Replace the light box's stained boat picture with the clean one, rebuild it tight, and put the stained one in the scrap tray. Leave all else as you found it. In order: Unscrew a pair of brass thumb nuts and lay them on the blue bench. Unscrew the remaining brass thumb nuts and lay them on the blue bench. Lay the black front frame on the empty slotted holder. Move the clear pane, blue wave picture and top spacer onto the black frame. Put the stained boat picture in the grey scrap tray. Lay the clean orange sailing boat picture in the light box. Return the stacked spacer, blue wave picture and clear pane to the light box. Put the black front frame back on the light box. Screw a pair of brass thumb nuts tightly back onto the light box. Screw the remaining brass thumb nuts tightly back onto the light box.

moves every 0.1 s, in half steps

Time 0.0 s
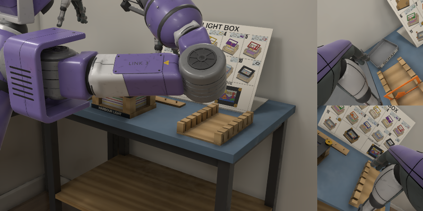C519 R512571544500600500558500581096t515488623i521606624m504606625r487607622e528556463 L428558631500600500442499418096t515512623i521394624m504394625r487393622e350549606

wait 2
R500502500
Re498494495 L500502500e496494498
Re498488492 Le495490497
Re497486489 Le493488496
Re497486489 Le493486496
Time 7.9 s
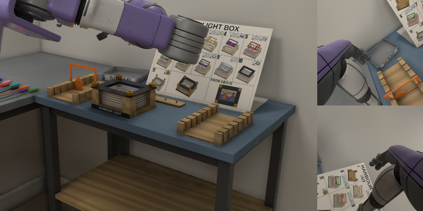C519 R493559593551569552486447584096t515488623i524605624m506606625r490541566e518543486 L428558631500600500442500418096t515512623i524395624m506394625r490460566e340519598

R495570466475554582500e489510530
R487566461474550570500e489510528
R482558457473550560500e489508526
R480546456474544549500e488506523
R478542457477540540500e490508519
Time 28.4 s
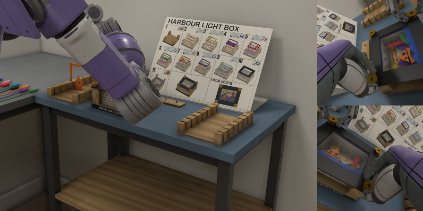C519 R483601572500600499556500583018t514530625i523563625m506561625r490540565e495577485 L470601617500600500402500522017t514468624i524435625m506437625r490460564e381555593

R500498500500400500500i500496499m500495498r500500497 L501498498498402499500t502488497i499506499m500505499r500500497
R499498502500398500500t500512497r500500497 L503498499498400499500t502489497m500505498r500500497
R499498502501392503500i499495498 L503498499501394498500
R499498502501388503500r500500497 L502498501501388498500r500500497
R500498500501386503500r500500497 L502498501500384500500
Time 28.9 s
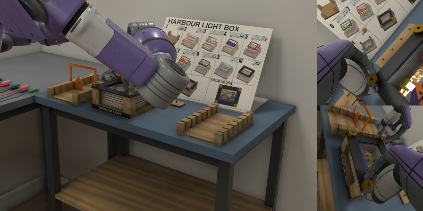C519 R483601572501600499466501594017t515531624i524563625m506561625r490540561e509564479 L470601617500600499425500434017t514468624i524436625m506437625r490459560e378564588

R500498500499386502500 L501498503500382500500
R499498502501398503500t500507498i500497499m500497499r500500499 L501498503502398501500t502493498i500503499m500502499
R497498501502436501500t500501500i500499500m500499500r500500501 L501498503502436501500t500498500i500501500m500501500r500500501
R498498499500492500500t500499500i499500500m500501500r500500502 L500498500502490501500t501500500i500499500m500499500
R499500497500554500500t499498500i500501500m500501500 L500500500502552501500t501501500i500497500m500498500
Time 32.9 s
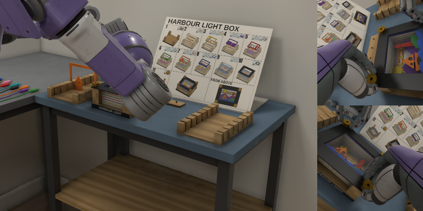C519 R483600572500600500536500593017t516530624i523563625m506562624r490540560e500573481 L470601617499600500400499498017t513468624i524436625m506436624r490460563e378558592

R500502500500398500500r500501497 L502500501499400497500t503491498i499506499r500500497
R500500500499394502500 L502498501501396498500r500500497
R500500500499386502500 L500500500500388500500t503490497r500500497
R500502500499382502500t500509498i500494498r500501498 L502500501498382499500
R500500500499386502500 L502500501500384500500t502490497r500499498
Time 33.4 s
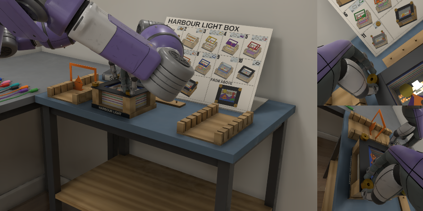C519 R483600572501600499441501581017t516531624i524564625m506562624r490542557e510561482 L470600617500600499446500416017t514469624i523437625m507438625r490460558e383567585

R500500500501412503500t500504499i500497499m500499500r500500499 L500500500502410501500t501495499i500502499m500501499r500500499
R498500499501452503500t500499500i499500500m500499500r500499501 L500500500502450501500t500499500i500499500m500499500r500500501
R498500499500510500500t500499500i499501500m500501500 L499500502499510502500t500501500i500498500m500498500
R500502500499568497500t500498500i499502500m500502500 L499500502499570502500t501501500i500497500m500498500e444490529
R498500499501604498500t500498500i500503500m500503500e493532435 L498500499502604501500t501501500i500497500m500497500
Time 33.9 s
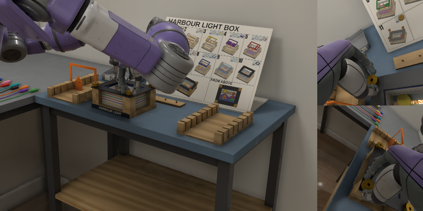C519 R483601572501600499427501569020t515529624i523566625m506564624r490541557e510560486 L470600617500600500463500407021t514472624i524435625m507436625r490459559e387567583

R498498499502614501500t500497500i500503500m500503500e474552446 L498500499502616501500t500502500i500496500m500496500
R500498500502616501500t501500500i500501500m500500499 L500500500500616500500i500499500m500498500
R502500501501610498500m500499500r500500501 L499500502498610499500r500500501
R501498503501610498500t500503500i500496500m500499501r500499509 L499500502498608499500t501496500i500503500m500503501r500500507
R499498502503606499500t499504501i500495500m500498502 L499500502500606500500t501495500i500504500m500504501
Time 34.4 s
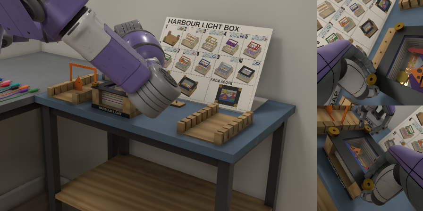C519 R483601572500600499519501598023t516528624i523567625m506565624r490541559e502572480 L470601617499600500402499482025t514473624i524433625m507433625r490460561e376559591

R499498502503604499500t499499500i500495500m500497501 L501498503500604500500i500504500m500504500
R499498502501578498500t500501500i500499500m500501500 L502498501499578497500t500499500i500502500m500501500
R500498500499544497500t501505498i500498499m500500499r500500499 L503498499499542497500t500496499m500502499
R500498500499516497500t501510497i499497498m500498498r500500497 L500500500500514500500t500491498i499503499m500503499r500500497
Rt501512497i499496499m500496499 Lt500489496i499505498m499505498
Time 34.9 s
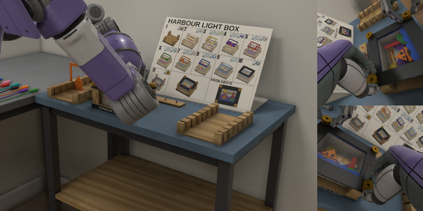C519 R483600572500600500569500572019t515530624i524563625m506564624r490540565e491579488 L470600617500600500407500537019t515469624i524435625m507436625r490459565e385554593

Ri499495499m500496499r500500497
Rr500500497 Lt500489497i499506499m500506498r500500497
hold
Rr500500497 Lr500500497
R502500501500486500500t502511497r500500497 L500498500500488500500r500500497
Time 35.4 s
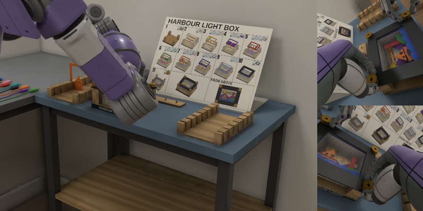C519 R483600572501600500569500572017t514530624i523563625m506562624r490540560e491579488 L470600617500600500407500537017t515469624i523436626m506437625r490459561e386554593

R502500501500448500500 L500500500500450500500
R500500500500412500500r500501498 L500500500500414500500r500499497e448542484
R500500500499396502500 L498500499500396500500
R500500500499394502500 L500500500498392499500
R500500500501392503500r500501499 L500500500499392497500t503489497r499499499
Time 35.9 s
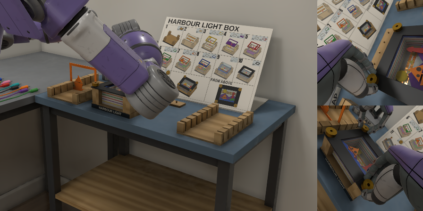C519 R483601572501600499504501600017t515530624i523563625m506561624r490541557e503570479 L470601617499600500406499467017t514468624i523436626m507437625r490458557e376562589

R500500500501386503500 L500500500501388498500
R501500498499382502500 L501500503500382500500
R500500500499380502500t500509497i500494498r499501499 L501500503500378500500
R500500500501402503500t500504499i500497499m500499499r500501500 L499500502500400500500t501494498i500503499m500502499
R500498500501442503500t500499500i500499500m500499500r500499500 L500500500500442500500t500499500i500499500m500499500
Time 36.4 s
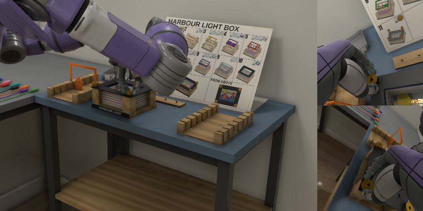C519 R483601572500600500418500557017t515531624i524564625m506562624r490543556e509560489 L470600617501600500477500403017t515470624i523437626m507438625r489458556e391569580

R500498500500504500500t500499500i499501500m500501500r501499501 L500500500501504503500t499500500i500498500m500498500
R500500500499568497500t500498500i499501500m500501500 L500500500501568503500t500501500i500497500m500498500
R499500497501606498500t500498500i500502500m500503500 L500500500501606503500t500501500i500497500m500497500
R498500499502616501500t500497500i500503500m500503500e491532441 L497500501500618500500t500502499i500497500m500497500
R499500502502614501500t500499500i500501500m500501500 L498500499500616500500
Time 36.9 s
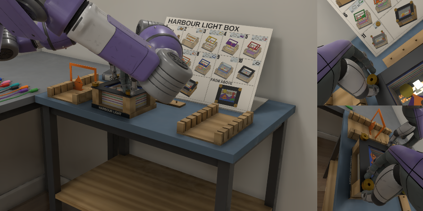C519 R483601572500600499461501592024t515528624i523567626m506566624r491542557e509564480 L470600617499600500429500429024t514472625i523433626m507434625r489458556e381567585

R499500502503612499500m500499500 L499500502500614500500t500502500r500501502
R499498502503608499500t500503501i500496500m500498501r499499509 L502500501498608499500t501496500i500504500m500504500r501502510e494454533
R500498500501608498500t500504501i500495500m500497501 L501500503498608499500i500505500m500505500
R502498501501606498500i501495500m500496501 L499498502498604499500t501495500i500505500m500505500
R499498502501578498500t501503499i500499499m500500499 L502498501499578497500t500499500i500501500m500500499
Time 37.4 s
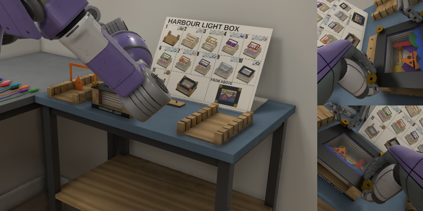C519 R483600572500600500555500583020t514528625i524564626m506563625r490541565e496576485 L470601618499600501402499520019t515470624i524435626m507436626r490460566e382556592

R498500499500536500500t502507498i500498499m500499499r500500499 L501498498499536497500t500496499i500503499m500502499r500500499
R498500499498478499500t502511496i499497498m500498498r500500497 L499498497500480500500t501491497i499505498m499503498r500500497
R499500502498428499500t502511497 L498500499499428502500t501490497e455534487
R499500502498402499500t502511497i499494499m500496499r500500497 L500500500498402499500t501489497i499506498m500505498r500500497
R500500500500394500500r500500497 L500498500499394497500r500500497
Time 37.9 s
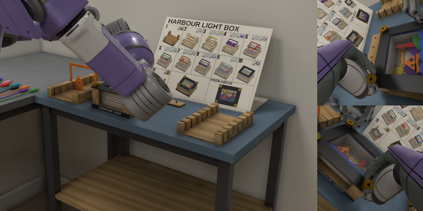C519 R483601572501600499532501595017t514530624i523563625m506562624r490541563e500573481 L470601617499600500400499494017t514468624i523436625m506437625r490460563e378560590

R500500500502390501500 L500498500501392498500t502490498
R500500500501388503500t501511497r500501497 L502498501500390500500r500500497
R500500500499386502500r500501497 L502498501500386500500r500500497
R500500500499384502500 L502498501501382498500
R500500500499390502500t500508498i500495498m500498499 L501498503503390499500t502492498i499504499m499504499
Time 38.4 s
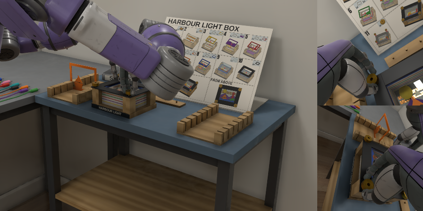C519 R483600572501600499435501576017t514531624i523563626m506562624r490542558e510561484 L470600617501600499453499411017t514469624i524436625m507437625r490459558e385568582

R500498500502426501500t500503500i500498500m500499500r500500501 L499498502502426501500t501497499i500501500m500501500r500500501
R500500500502470501500t500499500i500501500m500501500 L499498502502470501500t500499500i500499500m500499500
R501500498500536500500t500499500m500501500 L500500500501534503500t500501500i500498500m501498500
R501502498498588499500t500498500i500502500m500502500 L500500500501586503500i500497500m500497500
R498500499500612500500t500498500i500503500m500502500e488538437 L500500500500612500500t500501500i500497500m500497500
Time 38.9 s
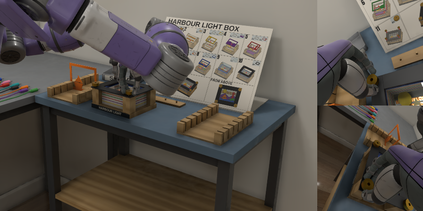C519 R483601572500600499433501574021t514529624i524565626m506564625r490542559e510560484 L470600617500600500456500410021t514471625i524435625m507436625r490459559e387569581

R497498501501614498500t500499500i500501500m500500499e470552455 L498500499500616500500i500499500m500499500
R499498502501612498500t500499500i499501500m500501500 L497500501500614500500t500501499m500499500
R501498503503612499500m500501500 L499500502500612500500t500502499r500500502
R499500502503608499500t501504500i500495500m500497501r500499507 L501500503499606497500t501496500i500504501m500504501r500500507
R500498500503608499500t501505499i500496499m500499500r500499506 L501500503498606499500t501498500i500499500m499500500e532456526
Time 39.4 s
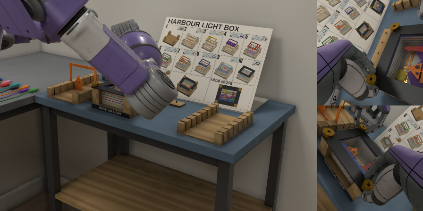C519 R483601572500600499527501596023t514528624i523566626m506565625r490541560e500573480 L470601617499600500401499490023t514472624i524434625m507434625r490460562e378560590

R500498500501596498500t502509498i500495499m500497499r500499503 L502498501499596497500t502494499i500501499m500502499r500500503
R499498502501560498500t502511497i499495498m500497498r500500497 L502496501499560497500t502491497i499503498m500503498r500500497
R499498502501514498500r500500497 L500496500500514500500t501490498i499505499m500504499r500500497
R501498503498458499500t503511497m500497499r500500497 L501500498500458500500t501490498r500500497e473524490
R501498503498414499500i500496499r500500497 L501500498500414500500r500500497
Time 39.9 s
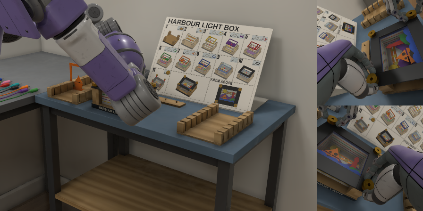C519 R483601572500600499557500582017t514530624i523563625m506562624r490541561e494578485 L470600618500600500403500523018t514468624i523435625m506436625r490460562e383557592

R499498502500396500500 L501500498500396500500i500505499m500504499e457542479
R499498502502392501500i500495499r500501497 L501500498500394500500t502490497r500500497
R499498502501388503500r500501497 L502500501499390497500m500505498r500499497
R500498500501388503500 L502500501501388498500
R500500500499384502500 L502500501500382500500
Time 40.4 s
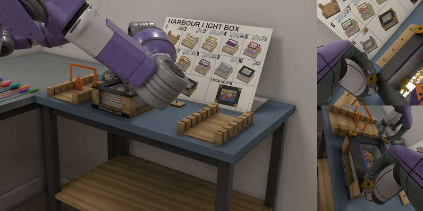C519 R483601572501600499465501594017t514531624i524564625m506562624r490542557e508565479 L470600617500600499426500433017t514469624i524436625m506437624r490459558e379566585

R500500500499380502500i499494498r500501499 L502500501500378500500t503489497r499499498
R498498499501400503500t501505499i499497499m500499500r500501500 L501500503502400501500t501494499i500502500m500502500r500500499
R498498499501444503500t500499500i500499500m500499500r500500501 L499498502502444501500t500499500i500499500m500499500r500500501
R498498499500504500500t500499500i500501500m500501500r500499501 L499498502502504501500t500501500i500498500
R498500499499568497500t500498500i500501500m500502500 L499500502501566503500i500497500m500498500e445494527
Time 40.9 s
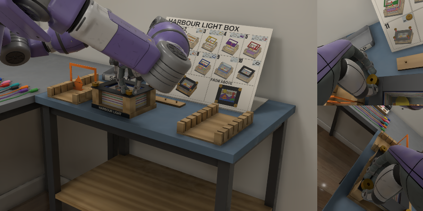C519 R483600572500600500417500555019t514530624i524565626m506562624r490542557e509560489 L470600617501600500479500402020t513471625i524436625m506437624r490458558e392570579

R499500497501606498500t500498500i500502500m500503500 L498502499501606503500t501501499i500497500m500497500
R498500499502618501500t500497500i500503500m500503500 L498500499502620501500t500502499i500497500m500496500
R497498501502612501500t500499500i500501500m500500499e474540468 L500500500500614500500t500500499i500499500m500499500
R499498502503608499500r500500501 L499500502500610500500t500501500i500501500r500501502
R500500500501606498500t501503500i500496500m500498501r500499509 L498500504500608500500t501498501m500502501r500501508
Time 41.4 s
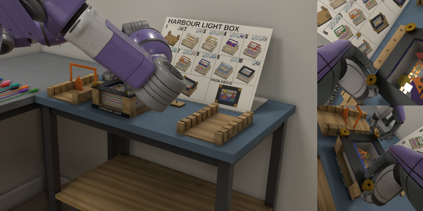C519 R483600572500600499500501600024t514527624i524567626m506565624r490541557e505568478 L470601617499600500407499463024t514472623i524433625m506434625r490459558e377563588

R500500500501610498500t501504501i500494500 L498500504500610500500t501497501i500504500m500503501
R501498503501604498500m500497501 L501500503499604497500m500504500e545452522
R499498502501576498500t501501500i500499500m500501500 L502498501499576497500t501497500i500504500m500501500
R498500499500536500500t501506498i499498499m500499499r500500499 L499498502499534497500i499500500m500501499
R498502499500482500500t502511496i499497498m500498498r500500497 L500498500500480500500t500493498i499502499m500502499r500500498
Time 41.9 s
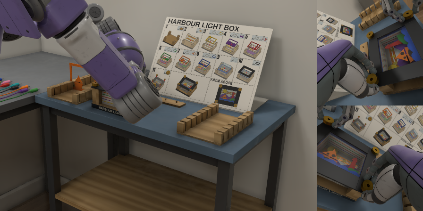C519 R483600572500600500568500574020t514528625i524563626m506564625r490540566e493578487 L470600617501600500407501536020t515470625i524436625m506436625r490459566e385554592

R500502500498430499500t502511496i499496498 L500500500499430502500t500492498i499502499m500503499r500500497
R500500500498404499500t503511497i499494498m500496499r500500497 L499500497500406500500i500503499
R500498500500398500500t501511498r500500497e563448463 L501498498501402498500t502492498i500504499m500504499r500500497
R500498500500394500500t501510498 L501498498499396497500t502491498r500500497
R500500500499392502500r500500497 L500500500498392499500t503490497i499505499m499505498
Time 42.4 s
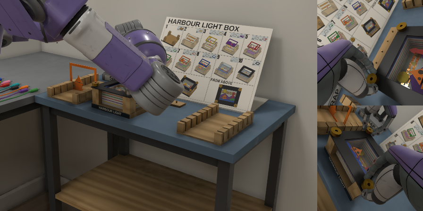C519 R483601572501600499496501600017t515531624i523563625m506562624r490540561e506568479 L470601617500600500408500460017t514469624i524436625m507437625r490459562e375561590

R500500500499386502500r500501497 L502498501498386499500t503489497i499506499m499506498r500500497
R502500501501386503500 L502498501500386500500e566522469
R500500500501386503500t500508498r500500498 L502500501500386500500t502491498i499505499m500504499
R500498500501418503500t500503499i500497499m500499499r500499500 L502498501502418501500t501496499i500502499m500501499r500500501
R500498500499460502500t500499500i500501500m500501500r500499501 L500498500502458501500t500499500i500499500m500499500
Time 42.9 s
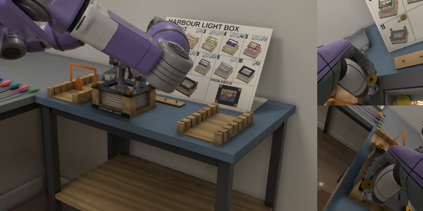C519 R483600572500600500416500554017t514530624i523563625m507562624r490541558e510559489 L470600617501600500480500402017t514470624i524437625m506438625r490459559e390566582

R500500500500524500500t500499500r500500502 L500500500501522503500t500499500i500498500m500498500
R500500500501580498500t500498500i500502500m500502500 L500500500501578503500t501500499i500497500m500498500e439488529
R499500497501610498500t500498500i500502500m500503500e490536434 L498500499501610503500t501500499i500497500m500497500
R498500499500614500500t500499500m500501500e472552451 L498500499500616500500i500499500m500499500
R500500500502614501500t500499500m500501500 L499502502500616500500t500502500i500499500m500498500
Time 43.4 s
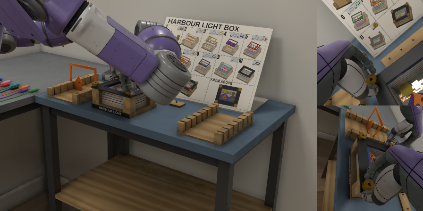C519 R483601572500600499465501594023t514528624i524566625m507566624r490541560e508565479 L470600617500600500426500433022t514471624i524434625m506435625r490459560e378562589

R501498503503608499500 L498500504500608500500
R501498503501602498500t501504500i500497500m500498501r500499506 L499498502498602499500t501497500i500503500m500503500r500501506e499456527
R499500502501602498500t501505500i500495500m500497501 L501498503498602499500i500504500
R500500500501598498500m500496501 L501500503500596500500t501496500r500500505
R500498500501574498500t501503499i500500499m500500499 L502498501499572497500t500499500i499500500m501500500
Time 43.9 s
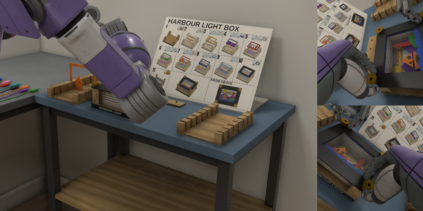C519 R483601572500600500555500583019t514529625i524563626m507563625r490540565e495577484 L470601618499600501402499521019t515470624i524436625m506436625r490460566e381553594

R500498500501540498500t502507498i500499499m500499499r500501499 L500498500499538497500t500495498i499502499m500501499r500499499
R499500502t503511497i499497499m499498498r500500497 L500500500500516500500t500490497i499504499m500502499r500500497
R499500502498504499500 Lt500490497m500504498
Rt503511497i499495499m500497499r500500497 Li500505499r500500497
R501498503500500500500t502511497r500500497 Lt500491498m500504499r500500497
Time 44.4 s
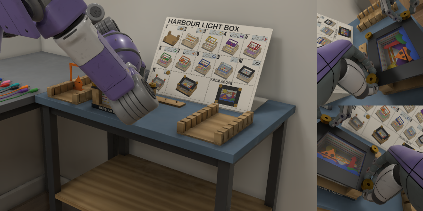C519 R483600572500600500569500572017t513530624i523563625m506562624r490540562e491579488 L470600618500600500407500538018t515469624i524436625m506437624r490460563e385552594

hold
Rr500501497 Li499505499r500500497
R499500502500488500500r500501497 L500500500500488500500t500490498m500504499
R499500502500450500500 L500500500500450500500t500490497i499506498r500499497
R501500503500414500500r500501498 L499500497500416500500e446534492
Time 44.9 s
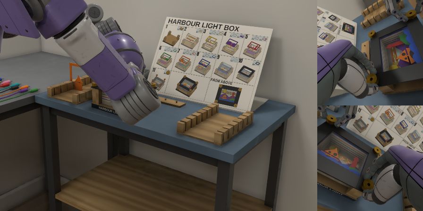C519 R483601572500600500558500582017t513531624i523563625m506562624r490541558e494578485 L470600618500600500403500523017t514469624i524436625m506437625r490459559e381553594

R499500502500396500500 L501500498500400500500e464562470
R499500502500390500500 L500500500498392499500i499505499r500499498e488568459
R499500502499390502500r500501499 L500500500498388499500
R500500500499386502500 L500500500500384500500t504490497m500505498
R500500500499386502500 L501500503500384500500
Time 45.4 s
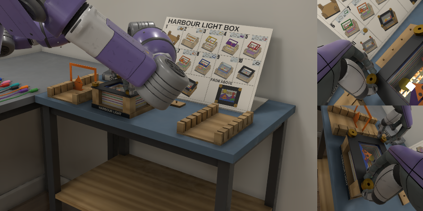C519 R483601572501600499465501594017t514531624i523563625m506562624r490543556e508565480 L470600617500600499425499433017t513469624i524437625m506437625r490458556e379566585

R500500500499382502500 L501500503500380500500
R498498499501402503500t500505499i500497499m500499500 L500500500500400500500t501494499i499503499m500502499r500499500e573502473
R498498499501442503500t499500500i500499500m500499500 L500500500502442501500t499498500i500499500m500499500r500499500
R498500499500496500500t500498500i499500500m500501500 L499498502501498503500t499500500i500498500m500498500r500501500
R498500499498562499500t500498500i500501500 L498500499501562503500t500500499i500497500m500497500r500501500
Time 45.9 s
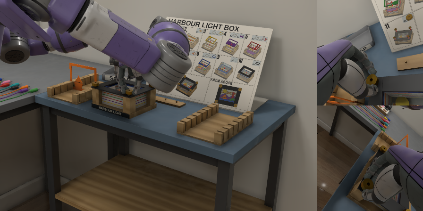C519 R483600572500600500416500554019t514530624i523565625m506563625r490543556e509560490 L470600617501600500480500402020t513471624i524436625m507437625r490457556e392568580

R499500497500604500500t500498500i500502500m500502500 L498502499501602503500t500501499i500497500m500497500
R498500499501616498500t500497500i500503500m500502500e491532441 L498502499501616503500t500502499i500497500m500497500
R498500499503616499500t500499500i500501500 L499500502500618500500t500501500
R499498502503610499500m500500499 L499500502498610499500r500500501
R499498502503610499500t501503500i500497500m500498501r500498510 L499500502498608499500t502499501i500502500m500502501r500502510
